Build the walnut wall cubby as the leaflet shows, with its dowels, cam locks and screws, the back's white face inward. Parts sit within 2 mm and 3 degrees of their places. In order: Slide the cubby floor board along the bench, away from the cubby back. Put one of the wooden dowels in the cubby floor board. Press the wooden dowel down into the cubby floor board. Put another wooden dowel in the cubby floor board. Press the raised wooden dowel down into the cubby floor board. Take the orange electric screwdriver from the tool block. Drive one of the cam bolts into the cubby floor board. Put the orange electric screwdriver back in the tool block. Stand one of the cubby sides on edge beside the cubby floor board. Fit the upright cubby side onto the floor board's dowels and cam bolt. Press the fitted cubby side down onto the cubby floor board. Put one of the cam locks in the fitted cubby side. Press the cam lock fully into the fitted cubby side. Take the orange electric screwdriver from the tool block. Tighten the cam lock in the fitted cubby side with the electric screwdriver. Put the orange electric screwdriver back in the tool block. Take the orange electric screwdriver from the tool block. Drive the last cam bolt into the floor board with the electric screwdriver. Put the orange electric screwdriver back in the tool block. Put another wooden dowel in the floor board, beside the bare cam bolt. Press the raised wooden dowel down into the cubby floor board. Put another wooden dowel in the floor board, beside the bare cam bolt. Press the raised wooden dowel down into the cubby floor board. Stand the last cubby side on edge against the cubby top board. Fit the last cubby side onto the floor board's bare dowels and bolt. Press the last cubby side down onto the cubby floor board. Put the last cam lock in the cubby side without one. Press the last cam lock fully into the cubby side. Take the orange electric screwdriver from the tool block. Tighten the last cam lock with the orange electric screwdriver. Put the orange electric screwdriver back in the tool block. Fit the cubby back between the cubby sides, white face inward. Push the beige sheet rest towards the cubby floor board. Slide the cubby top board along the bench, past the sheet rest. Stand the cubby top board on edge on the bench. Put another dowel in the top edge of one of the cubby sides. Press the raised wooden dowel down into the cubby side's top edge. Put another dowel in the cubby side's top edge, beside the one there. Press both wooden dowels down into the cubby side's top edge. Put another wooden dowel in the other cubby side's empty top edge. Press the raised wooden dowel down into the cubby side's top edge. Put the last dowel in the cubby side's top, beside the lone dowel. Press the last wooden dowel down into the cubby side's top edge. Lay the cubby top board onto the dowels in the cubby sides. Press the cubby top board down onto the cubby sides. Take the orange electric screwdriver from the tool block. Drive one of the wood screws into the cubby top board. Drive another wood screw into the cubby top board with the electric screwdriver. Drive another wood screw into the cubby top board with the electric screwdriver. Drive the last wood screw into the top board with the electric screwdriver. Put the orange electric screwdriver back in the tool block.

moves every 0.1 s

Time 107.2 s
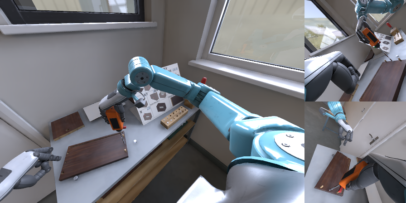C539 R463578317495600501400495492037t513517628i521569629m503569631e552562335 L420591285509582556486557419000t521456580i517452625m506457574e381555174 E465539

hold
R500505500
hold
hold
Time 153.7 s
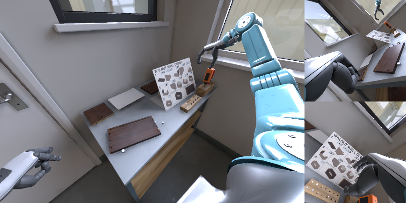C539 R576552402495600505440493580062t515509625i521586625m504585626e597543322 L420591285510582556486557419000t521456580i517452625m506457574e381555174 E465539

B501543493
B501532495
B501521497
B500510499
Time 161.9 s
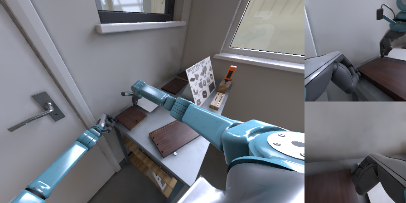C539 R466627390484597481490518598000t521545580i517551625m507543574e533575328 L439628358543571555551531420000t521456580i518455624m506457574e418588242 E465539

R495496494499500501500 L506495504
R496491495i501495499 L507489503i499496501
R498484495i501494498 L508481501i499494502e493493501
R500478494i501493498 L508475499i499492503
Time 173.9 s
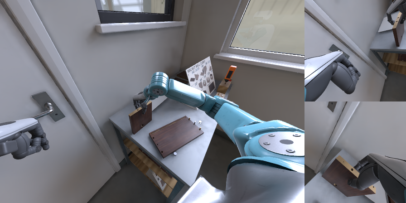C539 R484596349500600500427500568014t515528624i521558625m504557625e571573328 L421573286500600500535500406000t521456580i518452625m506457574e382553215 E465539

Rt501510498i500492498m500498499
Rt503531488i499481492m501494495
Rt506546476i498472485m501488492
Rt507548472i497469482m501485492
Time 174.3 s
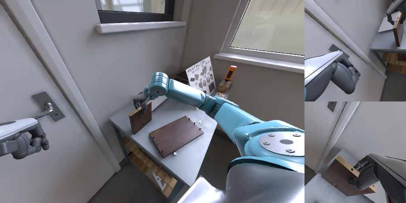C539 R484597349500600500427500568010t516532624i522556625m505557624e571573328 L421573286500600500535500406000t521456580i518452625m506457574e382553215 E465539

Ri496468482m500484492
Rt507546473i497468481
hold
hold
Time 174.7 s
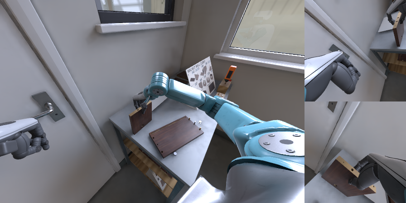C539 R484597349500600500427500568009t515532624i521556625m501557624e571573328 L421573286500600500535500406000t521456580i518452625m506457574e382553215 E465539

hold
Rt502526491i499484492m504490494
Rt500519496i499488494m505483489
hold
Rm503485490
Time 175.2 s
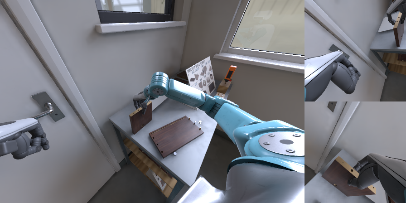C539 R484596349500600500427500568010t515529626i521554624m502554622e571573328 L421573286500600500535500406000t521456580i518452625m506457574e382553215 E465539

Ri499491495
Rm504488492
Rt500522495
hold
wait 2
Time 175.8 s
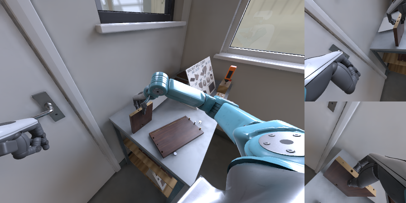C539 R484596349500600500427500568010t514528627i521553623m501553622e571573328 L421573286500600500535500406000t521456580i518452625m506457574e382553215 E465539

R500490500
R502480500501499500500
R512475501501495500500
R524476501500489500500
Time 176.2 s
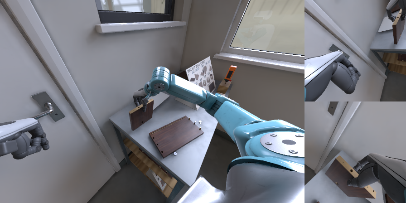C539 R486590349500600500425500566010t515528627i521554623m502552621e572570329 L421573286500600500535500406000t521456580i518452625m506457574e382553215 E465539

R534479501500485500500
R539483501500482500500
R541487501499481500500
R542490501499480500500
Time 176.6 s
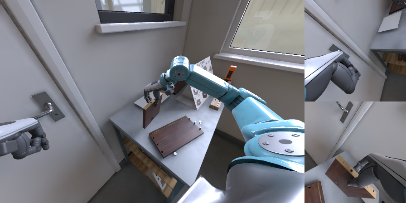C539 R502583350500600500411500545010t515528627i521554623m502552621e589562325 L421573286500600500535500406000t521456580i518452625m506457574e382553215 E465539

R542493501500481500500
R542495501500481500500
R542497500499481500500
R542498501499480499500
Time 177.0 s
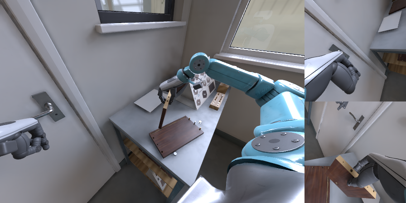C540 R519581350500600500402500519010t515528627i521554623m502552621e605547315 L421573286500600500535500406000t521456580i518452625m506457574e382553215 E465539

R541498501500480499500
R541497501500481500500
R541497501500481500500
R542496500500480500500
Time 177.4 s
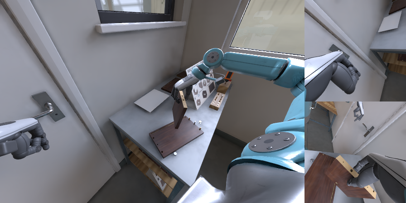C539 R537580351500600500400500491010t515528627i521554623m502552621e611531307 L421573286500600500535500406000t521456580i518452625m506457574e382553215 E465539

R542496500500480500500
R541495500500481500500
R540495500499481499500
R538496500499482499500
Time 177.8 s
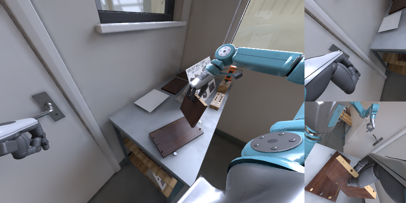C539 R554578351499600500407499464010t515528627i521554623m502552621e613528304 L421573286500600500535500406000t521456580i518452625m506457574e382553215 E465539

R529505500499486499500
R518513499500491499500
R508515499500495499500
R502510499
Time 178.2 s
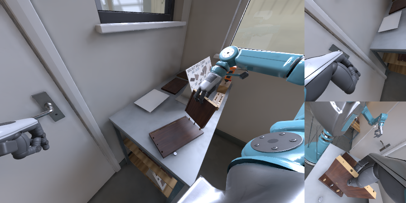C540 R563581351499600500413499451010t515528627i521554623m502552621e613529304 L421573286500600500535500406000t521456580i518452625m506457574e382553215 E465539

R500505499
hold
hold
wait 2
R499500500500499499500
